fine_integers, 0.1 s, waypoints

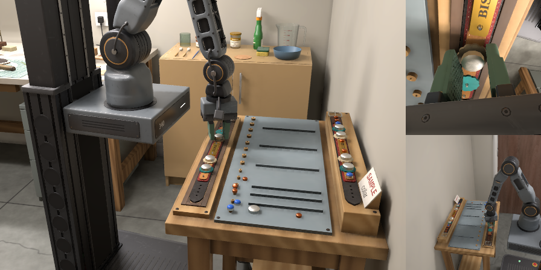R 339 -9 33, 0 0 -100, -89 -46 0, 30. Base. Camera 654 -1089 528, -29 87 -41, 95 32 -1
33869,-875,3328,-26807,16353,22,2994,0,0,0

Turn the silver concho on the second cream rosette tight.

33827,-937,3330,-30025,9202,29,1395,11,0,2
